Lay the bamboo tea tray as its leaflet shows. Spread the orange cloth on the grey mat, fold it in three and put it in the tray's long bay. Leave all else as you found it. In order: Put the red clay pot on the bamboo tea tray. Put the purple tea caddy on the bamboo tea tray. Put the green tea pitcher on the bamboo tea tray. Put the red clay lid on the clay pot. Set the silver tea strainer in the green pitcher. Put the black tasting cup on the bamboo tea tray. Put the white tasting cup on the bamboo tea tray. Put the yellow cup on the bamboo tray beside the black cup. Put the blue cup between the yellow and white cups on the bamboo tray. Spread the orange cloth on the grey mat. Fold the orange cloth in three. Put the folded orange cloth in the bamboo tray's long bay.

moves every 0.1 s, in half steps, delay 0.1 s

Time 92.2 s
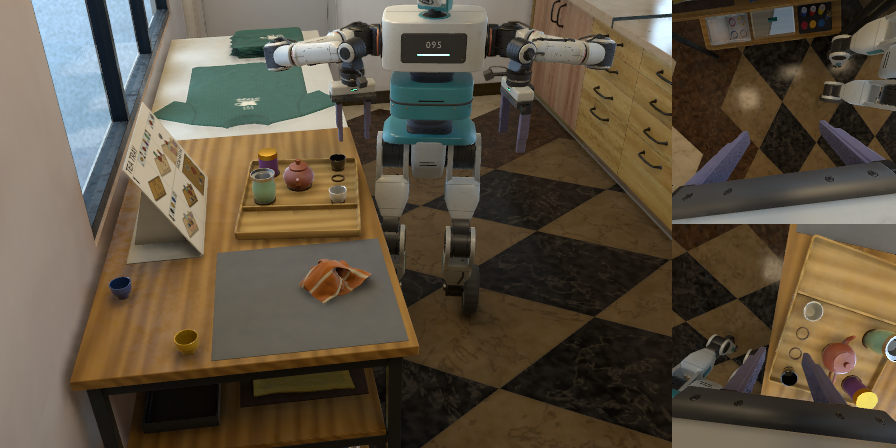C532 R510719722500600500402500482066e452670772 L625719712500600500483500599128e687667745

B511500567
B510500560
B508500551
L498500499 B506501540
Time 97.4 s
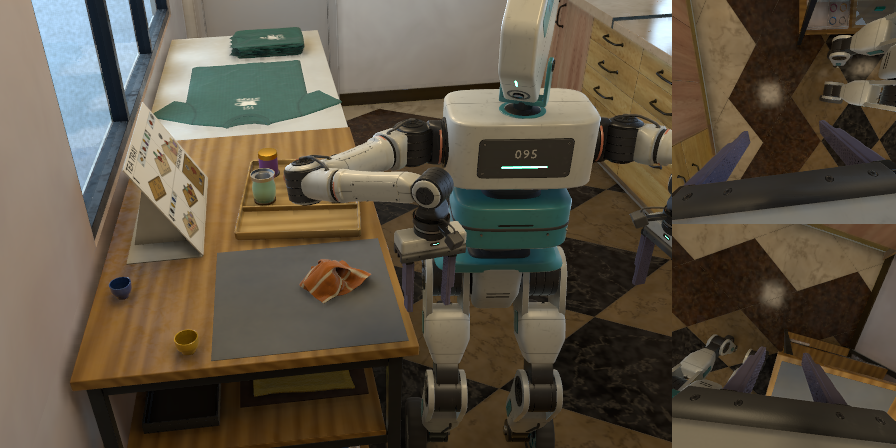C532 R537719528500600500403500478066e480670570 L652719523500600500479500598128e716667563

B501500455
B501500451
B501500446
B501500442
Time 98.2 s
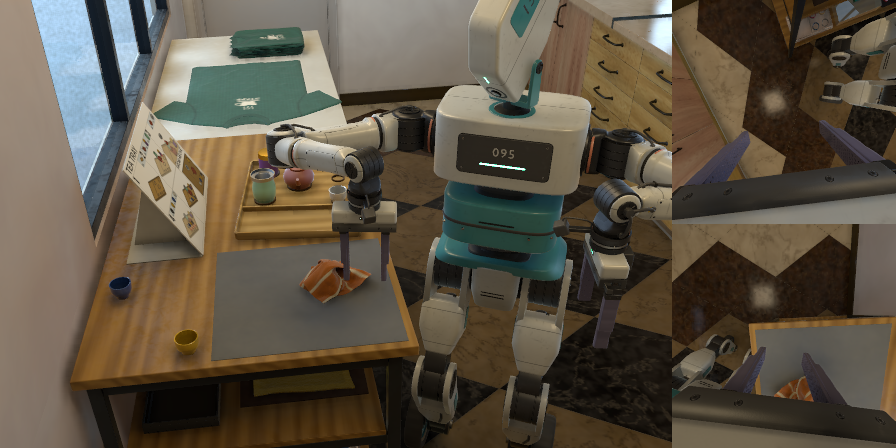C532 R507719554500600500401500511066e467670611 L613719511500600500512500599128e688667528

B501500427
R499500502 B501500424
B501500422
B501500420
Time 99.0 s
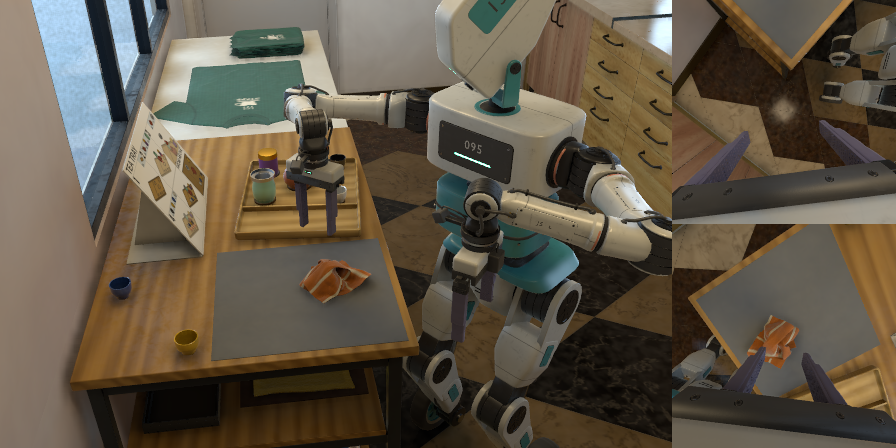C532 R482719605500600500418500557066e472670673 L556719517500600500557500582128e631667498

B502500415
B501500415
B501499415
B501499415
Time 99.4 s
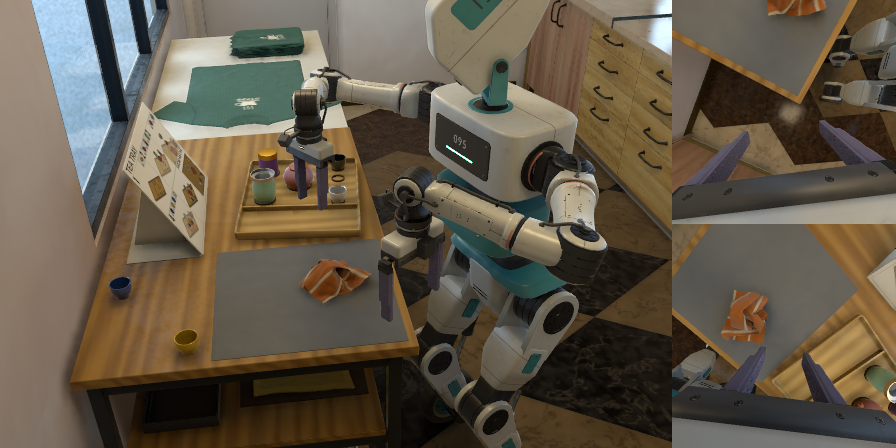C532 R479719636500600500435500576066e488670705 L528719532500600500576500565128e596667494

B501500416
B501500417
B501500418
B501500420
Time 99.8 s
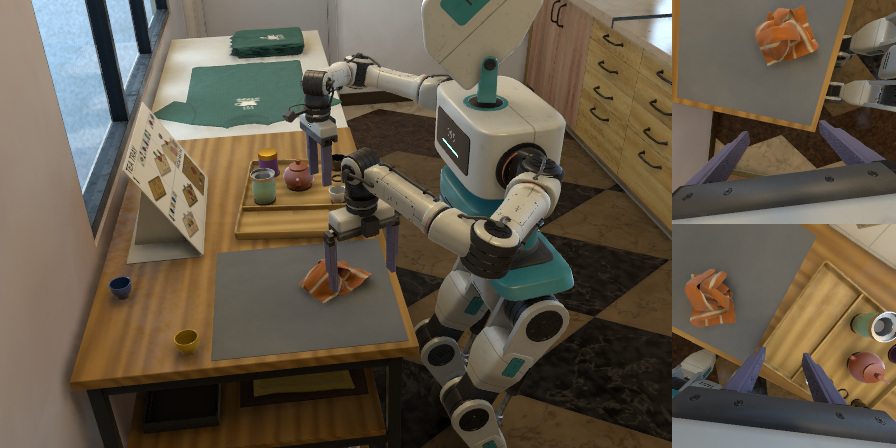C532 R484719666500600500457500590066e511670731 L505719553500600500590500543128e561667500

B501500422
B501500423
B501500426
B501500429
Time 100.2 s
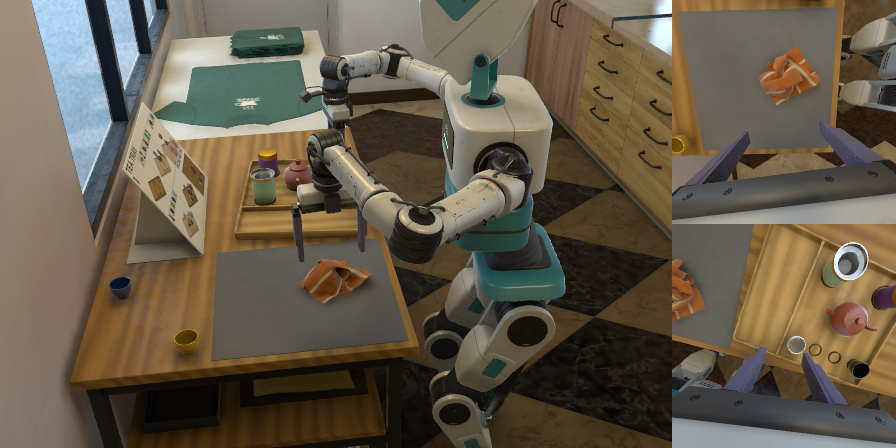C532 R496719692500600500480500598066e537670749 L489719578500600500598500520128e530667512

B501500431
B501500434
B501500438
B501500442
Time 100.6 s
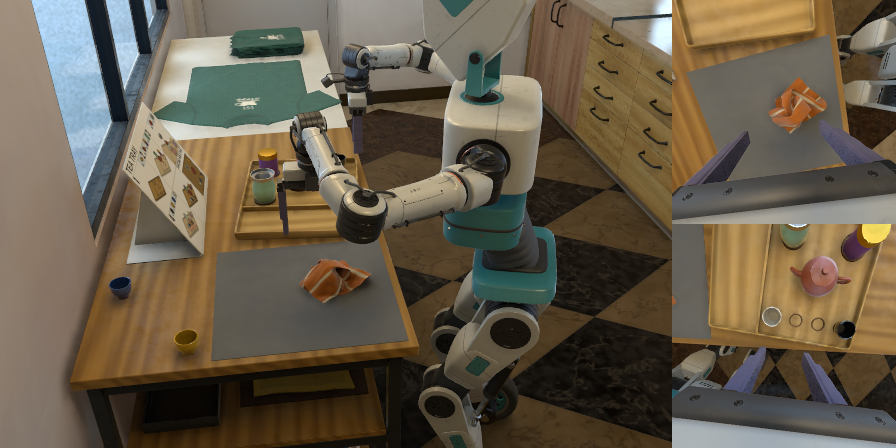C532 R511719712500600500500500600066e564670759 L481719601500600500600500500128e507667529

B500500445
B500500449
R501500498 B501500453
B501500458
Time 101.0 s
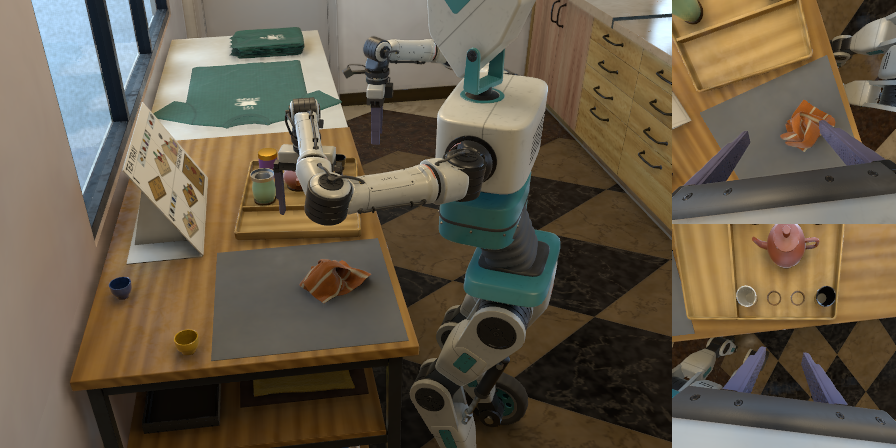C532 R526719725500600500517500599066e586670763 L478719621500600500599500483128e491667546

R498500499 L498500499 B501500462
B500500466
B500500471
R500500500500498500500 L501500498 B500500476
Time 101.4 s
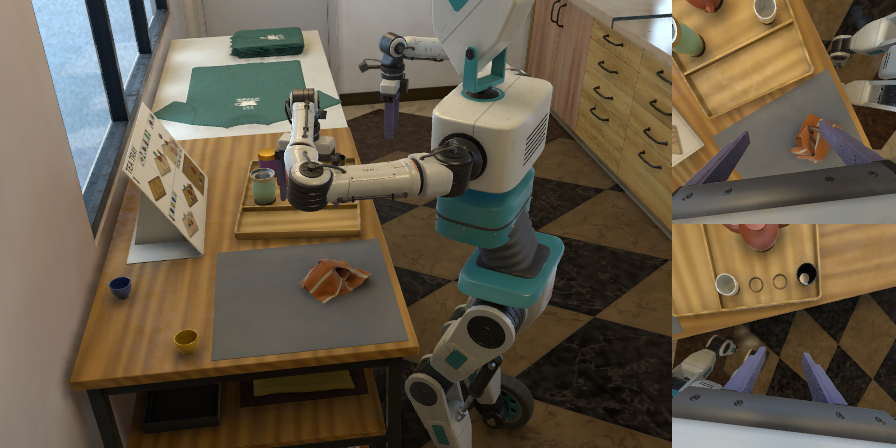C532 R537719733500600500528500596066e602670763 L477719634500600500596500472128e482667560

R498500499 B500500481
B500500486
B501500490
hold
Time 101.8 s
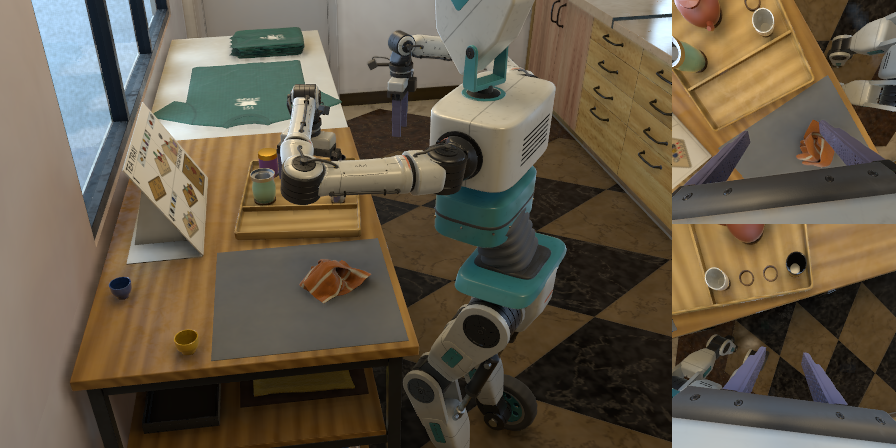C532 R543719736500600500532500595066e610670762 L478719641500600500594500467128e478667567

hold
hold
hold
hold
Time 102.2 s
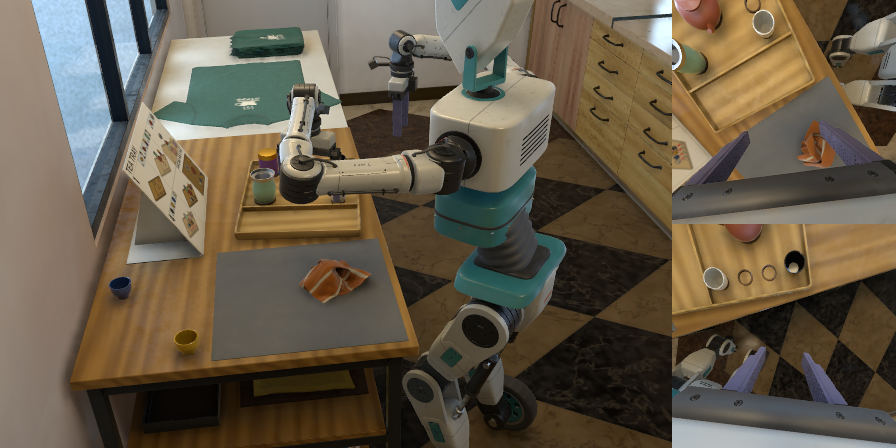C532 R543719736500600500533500595066e611670762 L478719641500600500594500466128e477667568

R501500503500496500500 L494502493500500500460
R505500504500490500500 L487504484497500501460
R511502509500480500500 L478508469497502501460
R516504513500472500500 L468512457496504500460
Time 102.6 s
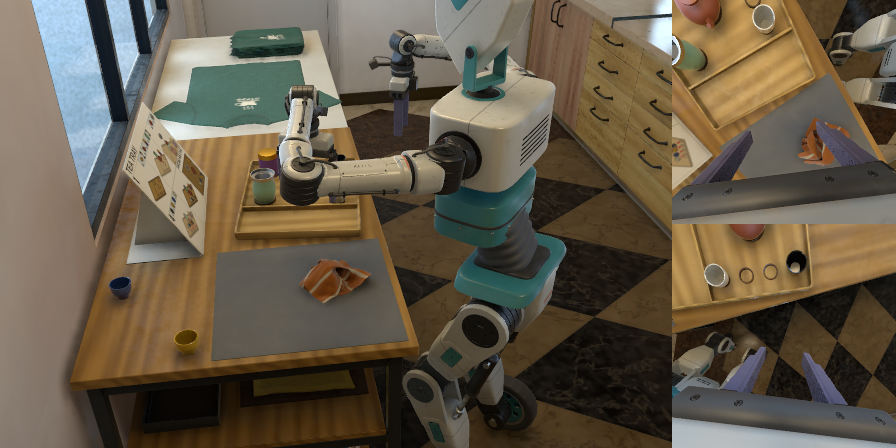C532 R544719737500600500527500596066e612670762 L476720639500600499594500466107e477667566

R521502517500462500500 L458514439495504502481
R524504521500454500500 L448518427492504503500
R529504525500448500500 L441520417491504505500
R530504527500446500500 L438522414491504505500
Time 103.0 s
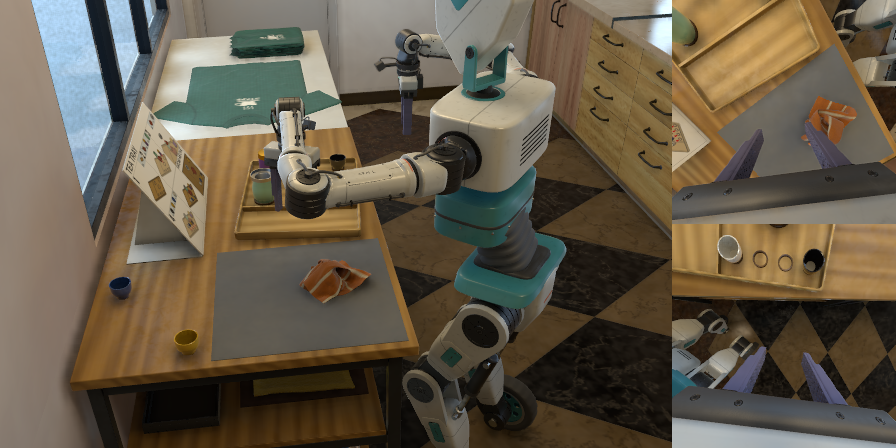C532 R548720741500600500497500600066e617671763 L466723625498600495593500463077e480669557

R530504527501444498500 L437524411492504503500
R529504525501444498500 L437522411490504503500e525500454
R529504525500446500500 L436522413490504504500
R527504524500450500500 L436520413491506507500
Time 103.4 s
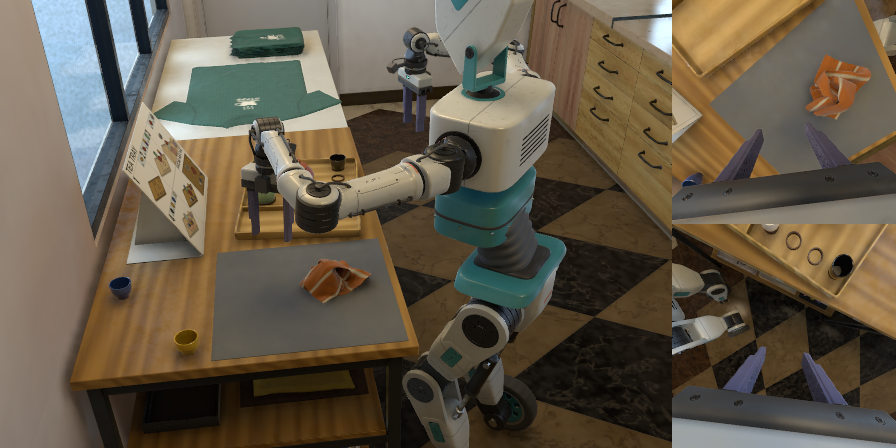C532 R555721747500600500456500590066e625672763 L452728605496599488592499460077e486671546

R522504520500458500500 L437522411491506505500
R515502515502468501500 L434522412491504505500
R511502511502478501500 L434522412491504505500
R508502506501486498500 L436522413491506505500
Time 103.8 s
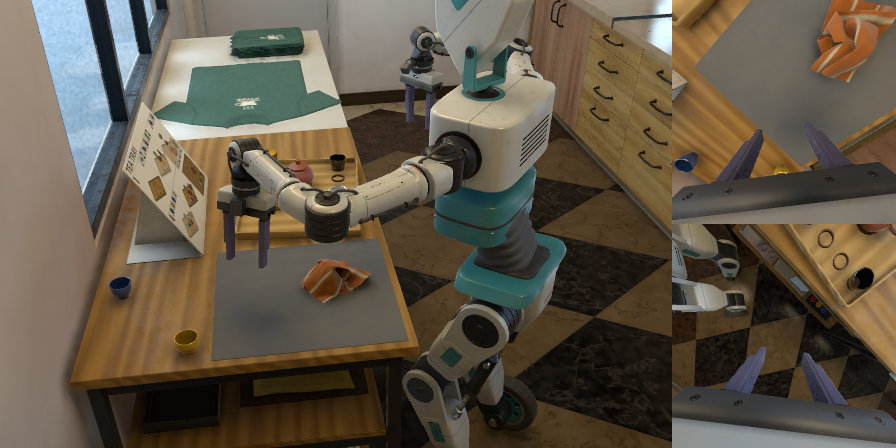C532 R559721751499600500432499573066e631673762 L438733585492598482590500457077e490672539

L436522413491506505500
L434522412491504507500
L434522412491504507500
L437522416491504505500
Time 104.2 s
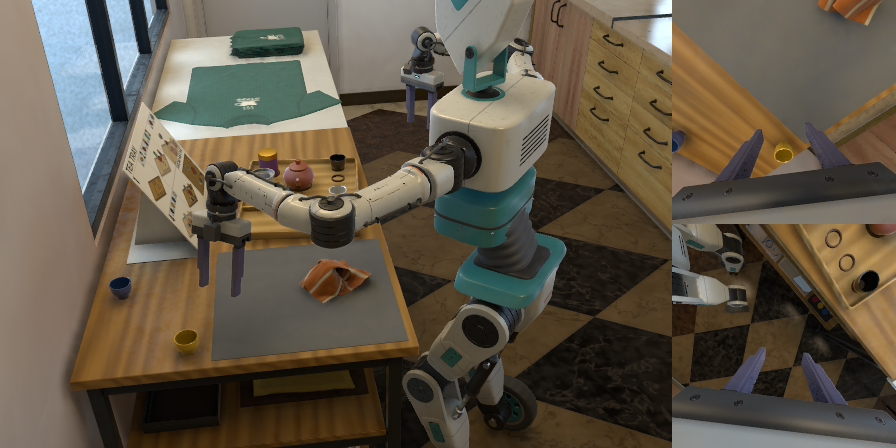C532 R560722751500600500429500570066e632673762 L425738565488596476589500454077e493674536

L441522424493504506500
L448522433493504506500
L459520447494504504500e494498504
L468518461496504505500
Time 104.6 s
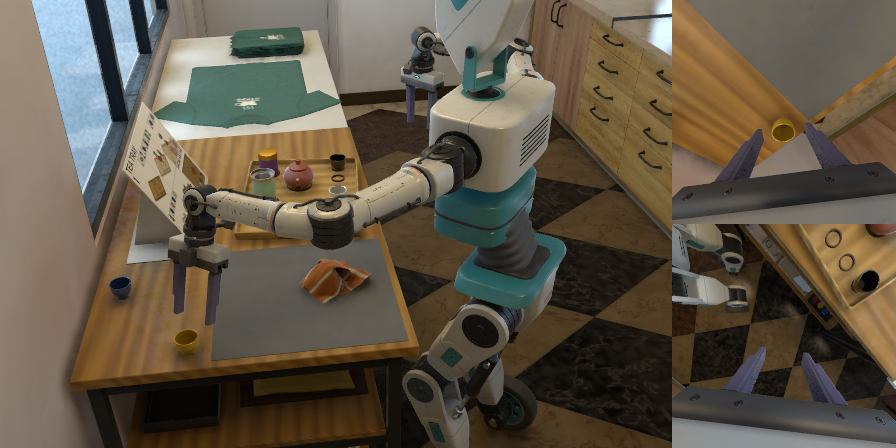C532 R560722751500600500429500571066e632673762 L413743548485595472587499451077e492675537

L479512478
L489510489
L495506496
hold
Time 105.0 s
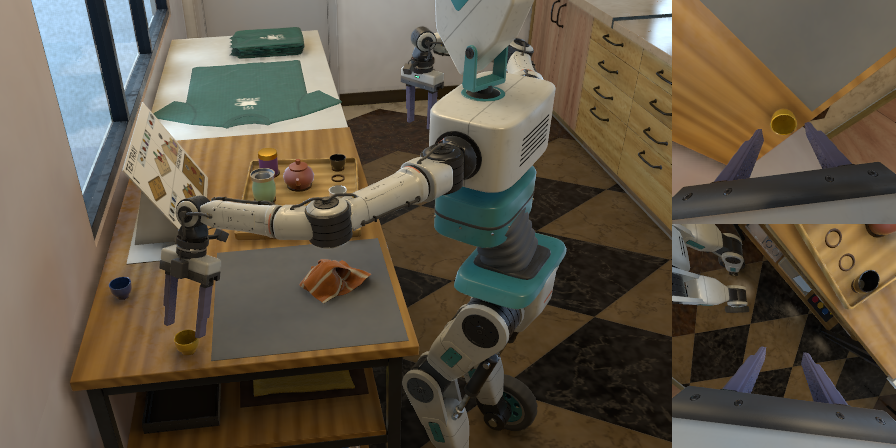C532 R560722751500600500429500571066e632673762 L409746544483594471587500450077e491675538

hold
hold
L500510500
L498520499
L499532497498500499500
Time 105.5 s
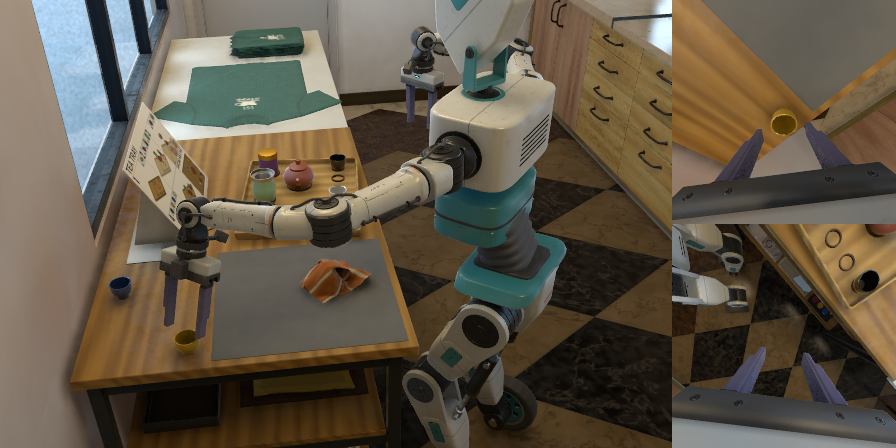C532 R560722751500600500429500571066e632673762 L409747544483594471587500450077e491675538

L499540497497500501471
L498532499
L498518499
L500508500
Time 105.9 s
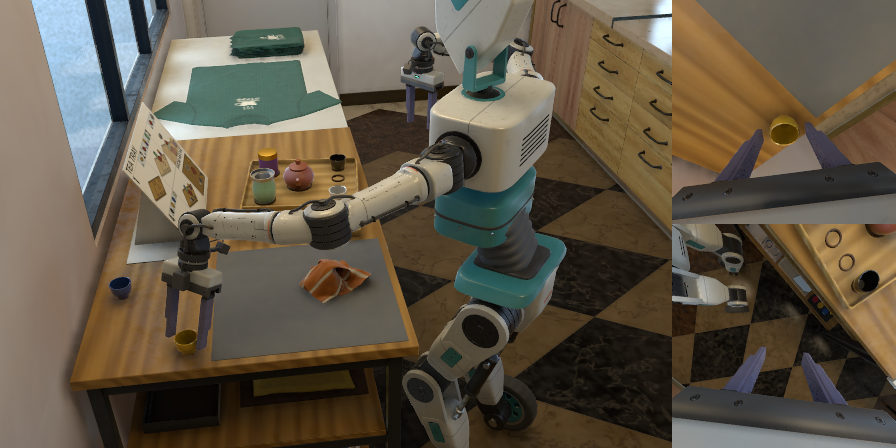C532 R560722751500600500429500571066e632673762 L409754543483594469587500450077e490677539

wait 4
L500500500500500500496
hold
hold
L500492500
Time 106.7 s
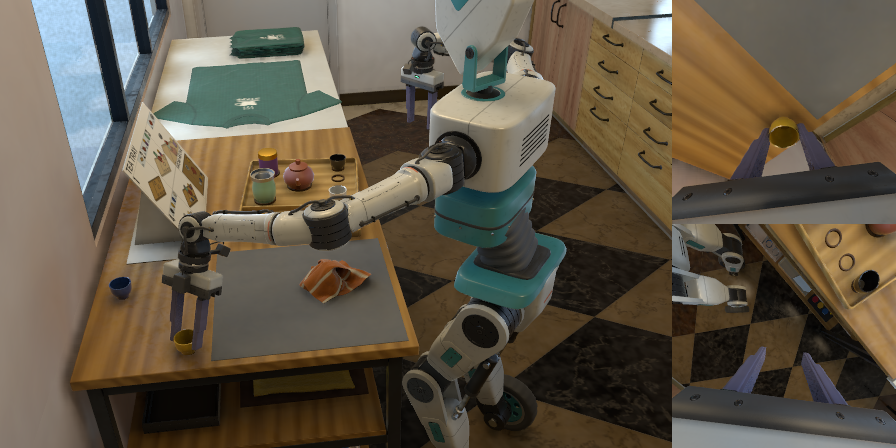C532 R560722751500600500429500571066e632673762 L409755543483594470587500450051e490677539

L500482500
L500466500
L499452502
L502442505500502500500
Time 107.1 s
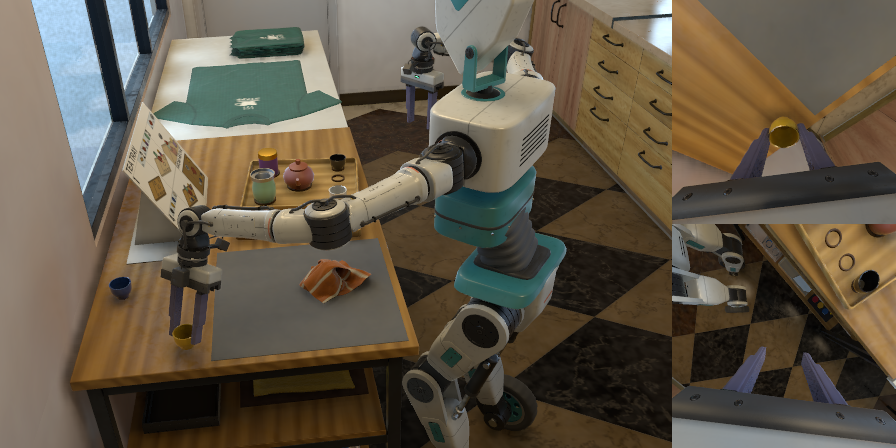C532 R560722751500600500429500571066e632673762 L409750543482594470587500450051e491676539

L506438511500504500500
L512446529500510500500
L521460550501518498500
L531478571501524498500
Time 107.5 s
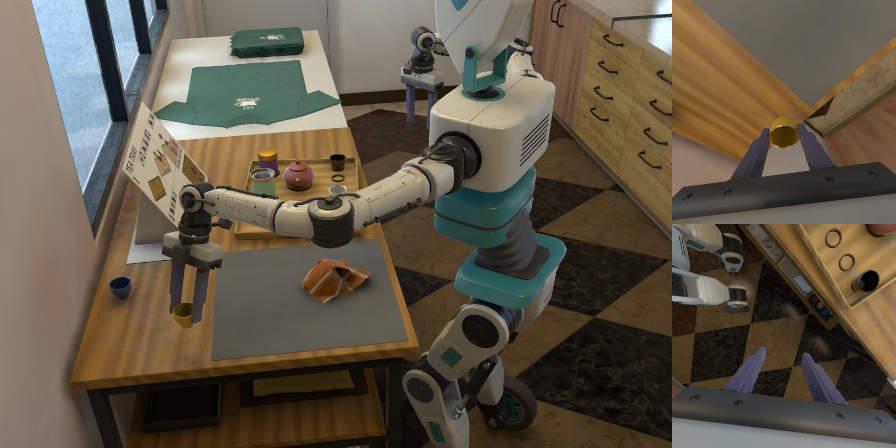C532 R560722751500600500429500571066e632673762 L411738548480594471583500445051e492674537

L540492588500530500500
L543498595500534500500
L543498600501534498500e495496502
L544500603501534498500e490494509
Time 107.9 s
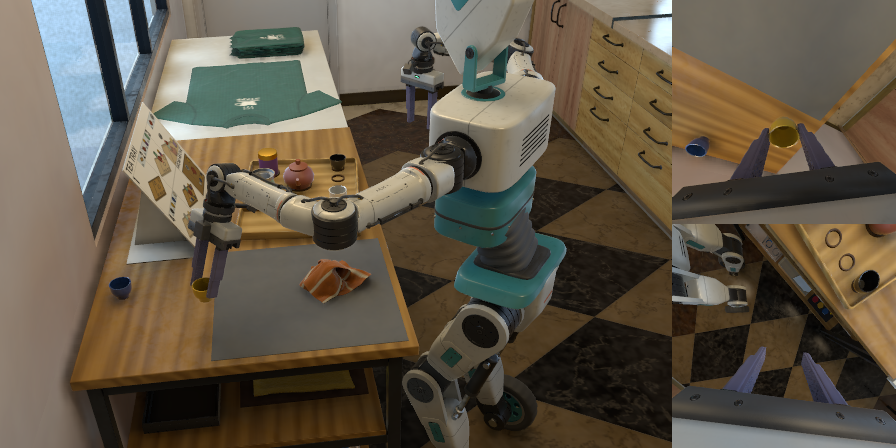C532 R560722751500600500429500571066e632673762 L419735567474594476568500427051e494674535

L544500603501534498500e487498512
L545502601503534499500e484500517
L545500601503534499500e482500523
L544500603500534500500e477498530
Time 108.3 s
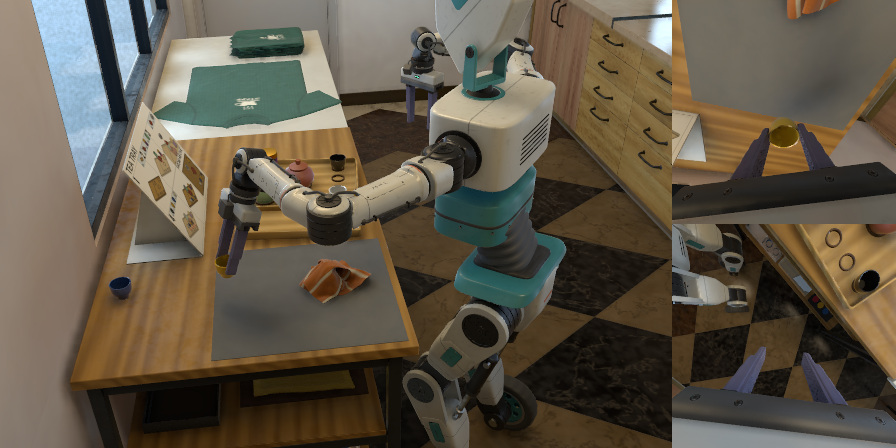C532 R560722751500600500429500571066e632673762 L429735590469594484547500412051e491673538

L544500603500534500500e475498535
L547498601501534498500e475498540
L547498601501536498500e474500543
L547500601500536500500e471500549
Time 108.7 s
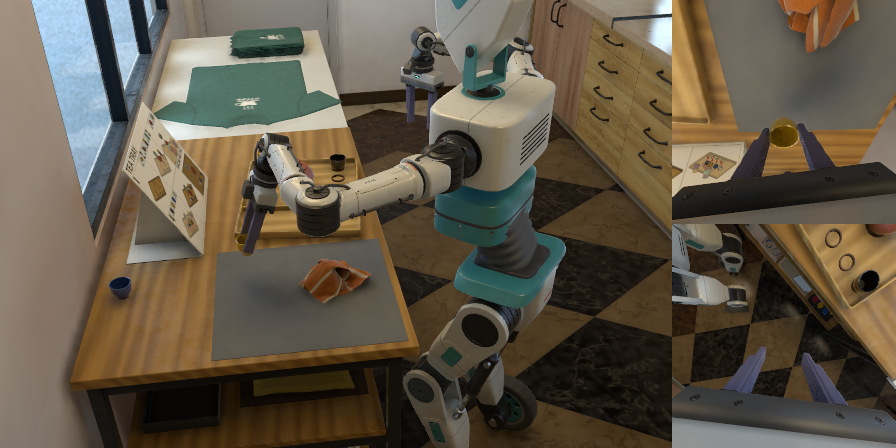C532 R560722751500600500429500571066e632673762 L438735613466594492522500403051e486673545

L547500601502534501500e474498554
Re500500500 L547498601503534499500e476496559
L545498601501534498500e477496566
L547500601500534500500
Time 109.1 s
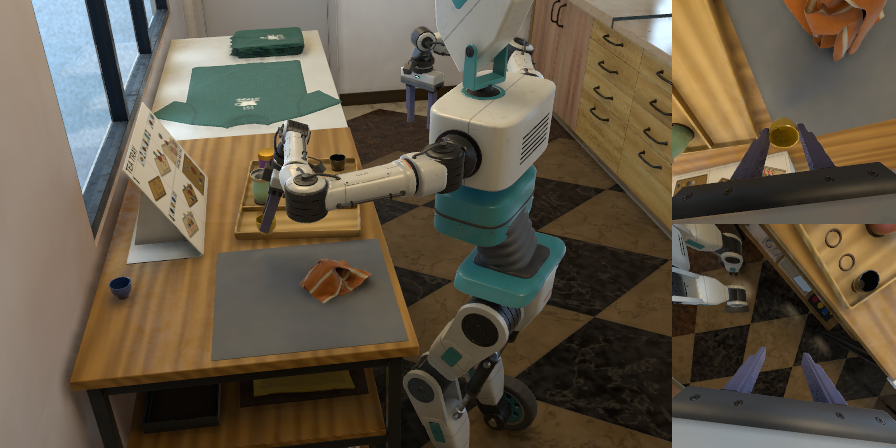C532 R560722751500600500429500571066e632673762 L448735635465594502496500400051e480672558

L547500601500536500500
L547498601503536499500
L548500600503534499500
L550500600500534500500
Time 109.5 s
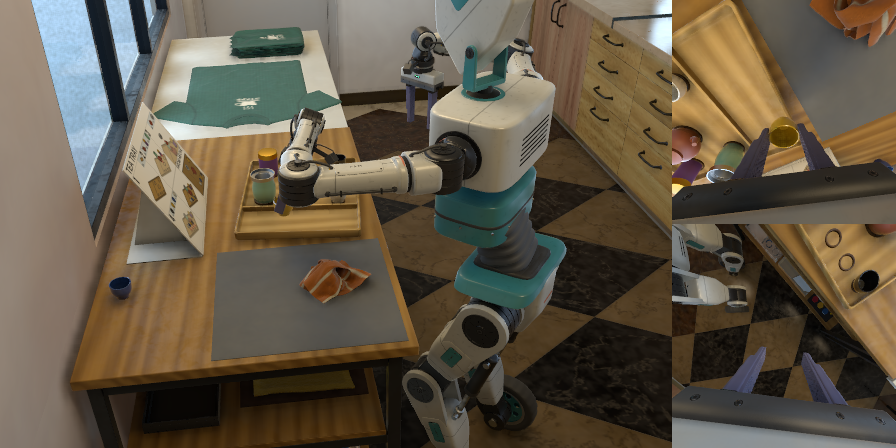C532 R560722751500600500429500571066e632673762 L458735658468594511469500405051e475672574

L549500602500534500500e498494579
L549498602502534501500
L548498600502534501500
L548500600502536501500
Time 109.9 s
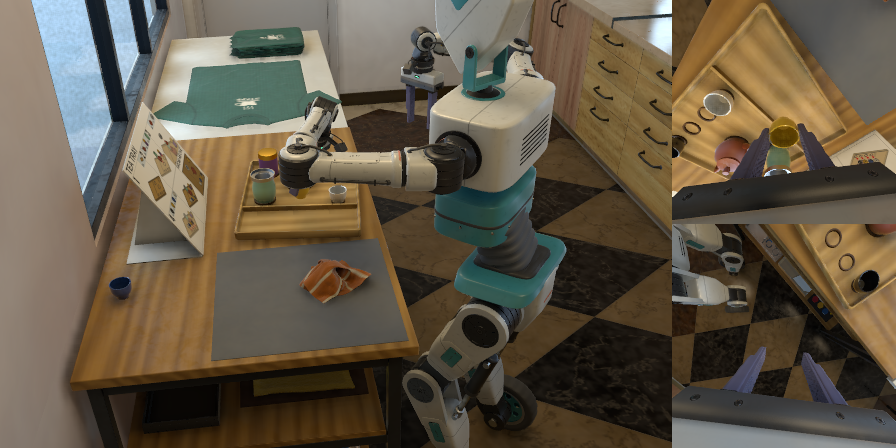C532 R560722751500600500429500571066e632673762 L469735680471594518446500416051e475672592

L550500600502536501500
L550498600501534498500
L550498600501534498500
L550498600502534501500
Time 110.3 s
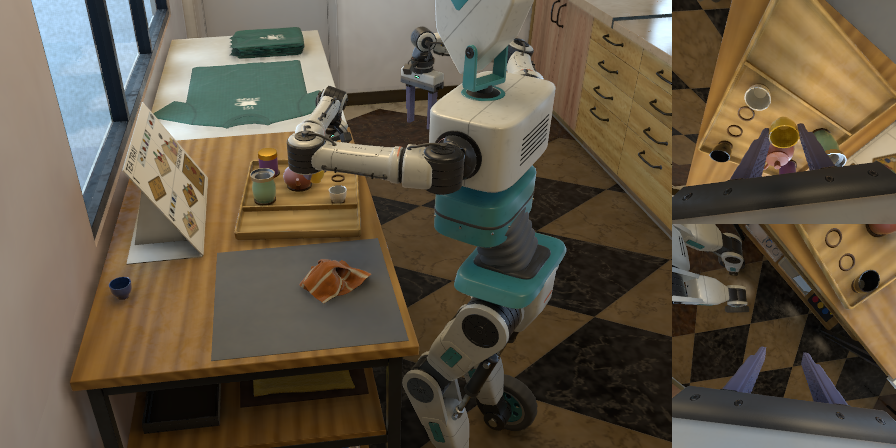C532 R560722751500600500429500571066e632673762 L479735703478594525426500433051e478673610

L550500599502534501500e535498577
L547502595502534501500e541500573
L543506589502532501500e545506568
L535520573502524501500e543514559
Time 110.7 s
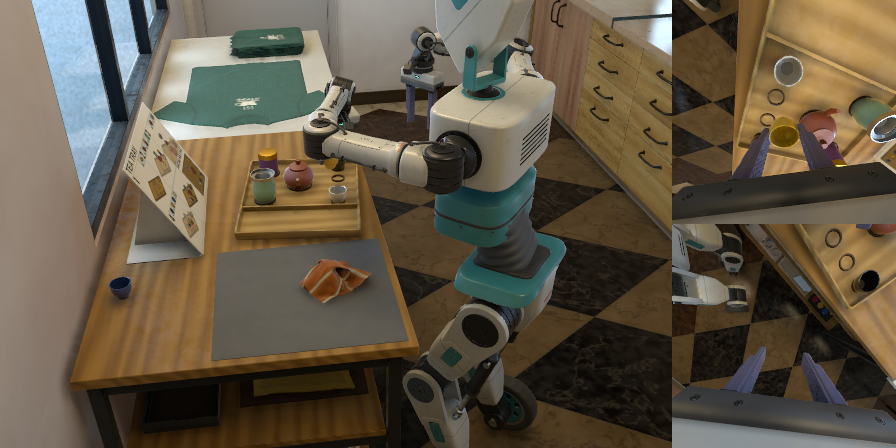C532 R560722751500600500429500571066e632673762 L490735724485594530411500455051e486673628

L526530554502518501500e535518542
Re505492498 L515540532502512501500
L505542515
L500534504
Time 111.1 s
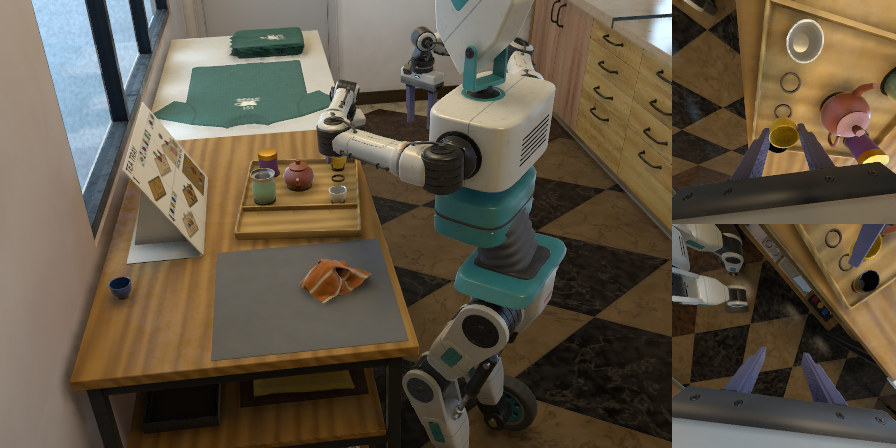C532 R560722751500600500429500571066e632673762 L495742735489594532406500466051e494677638

L500522500
L500510500
hold
hold
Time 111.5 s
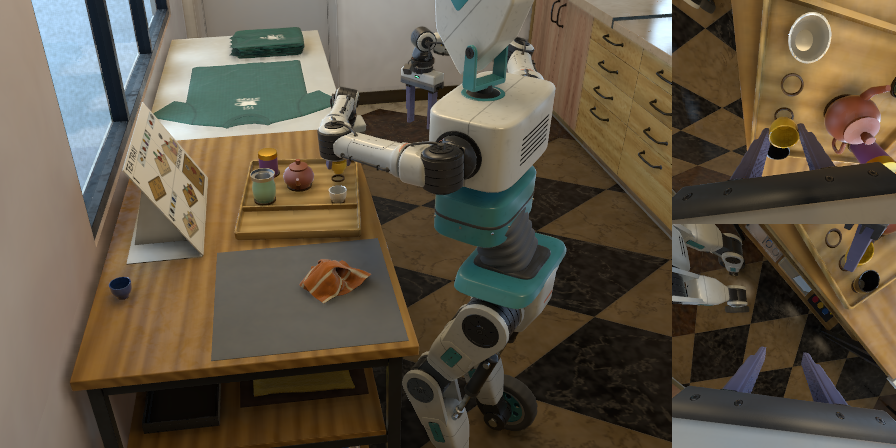C532 R560722751500600500429500571066e632672762 L495746735488594532406500466051e495680638

hold
L499502497
L499506497
L496514498
L498520499
L498524499
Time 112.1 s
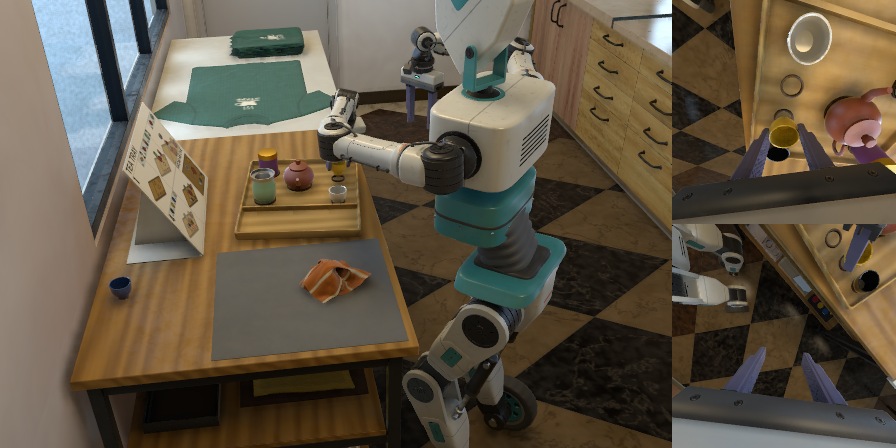C532 R560722751500600500429500571066e632672762 L494748735488594532406500466051e495681638

L498522499
L500514500
L502508501500502500516
hold
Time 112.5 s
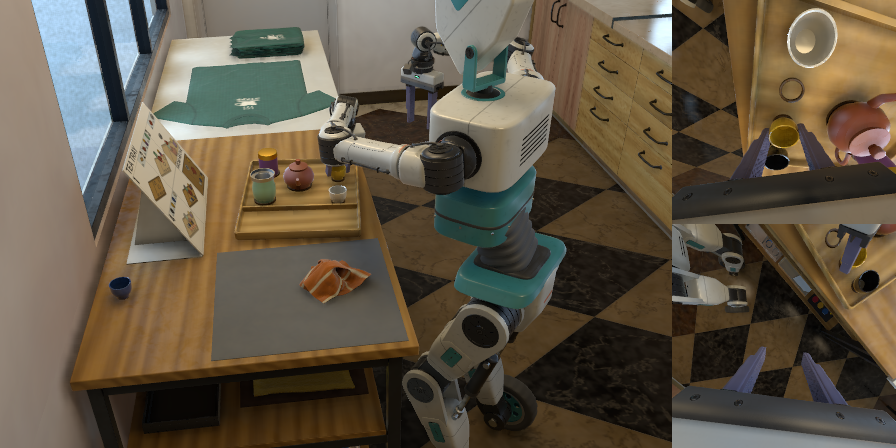C532 R560722751500600500429500571066e632672762 L494752735488594532406500466051e495683638

hold
R499500502
hold
L500500500
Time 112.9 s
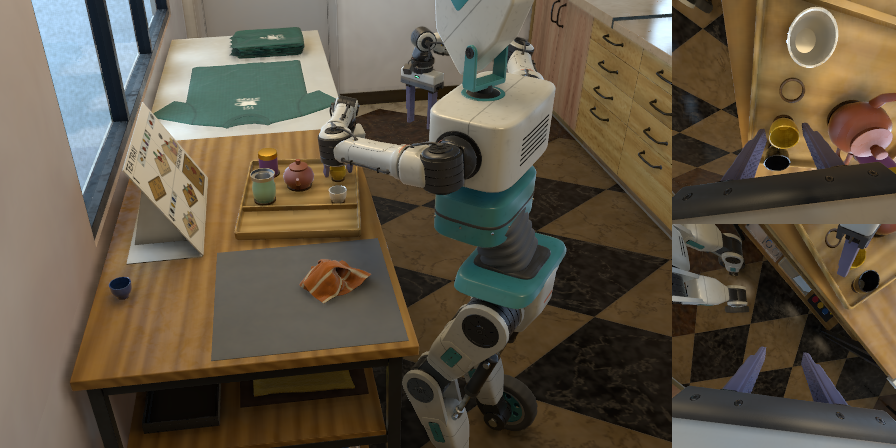C532 R560722751500600500429500571066e632672762 L494753735489594533406500466067e495683638

hold
hold
L500492500
L500482500
L500464500
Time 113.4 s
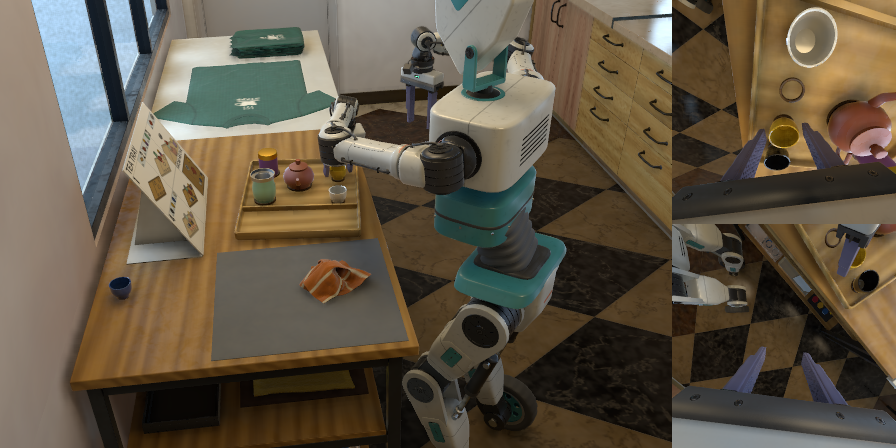C532 R560722751500600500429500571066e632672762 L494752735489594532406500466067e495683638

L499452497500498500500
L493442486500492500500
L487440473500486500500
L476446453502476501500e467462465
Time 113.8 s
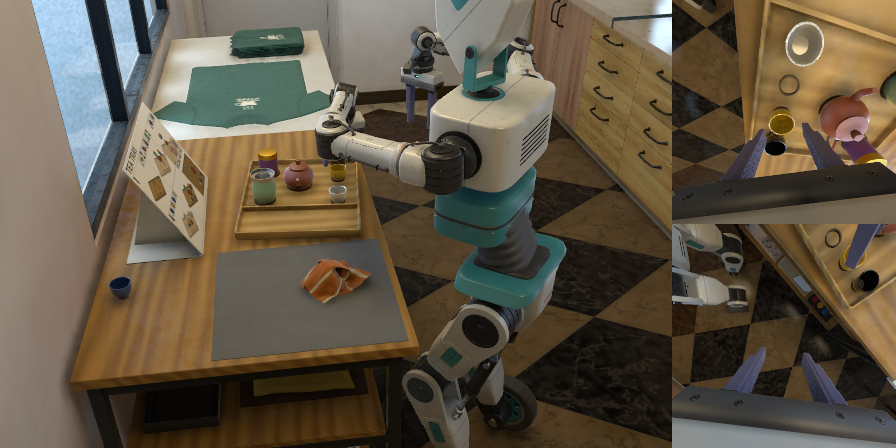C532 R560722751500600500429500571066e632672762 L493741733487594532407500463067e493678637

L466458434502466501510
L459466416502456501500
L454470407502452501500
L451472402500450500500
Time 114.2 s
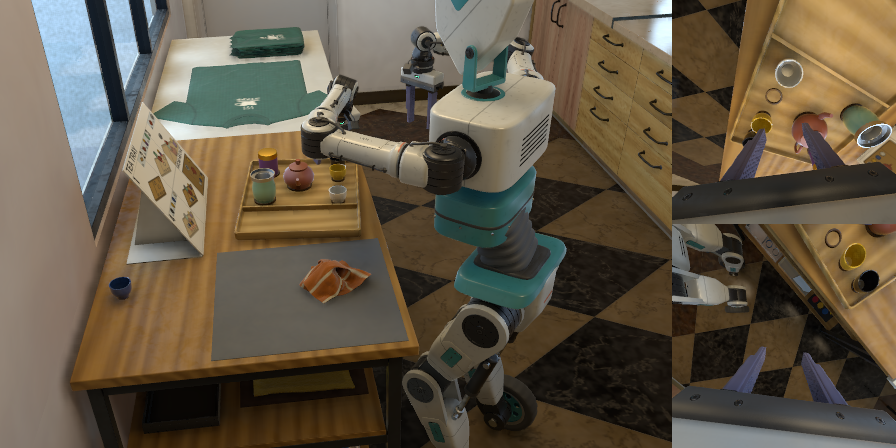C532 R560722751500600500429500571066e632672762 L486732717478593529421500438067e485671626

L452472400500448500500
L450476401501450503500
L447480403501456503500e478482433
L441490407500464504500
